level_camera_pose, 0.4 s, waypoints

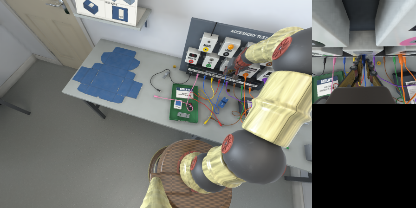R 479 723 579, 11 92 37, 96 0 -29, 10. Base. Camera 910, 0 90 43, 100 0 0
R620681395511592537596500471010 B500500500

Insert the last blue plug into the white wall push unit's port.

R620681395511592537596500471022
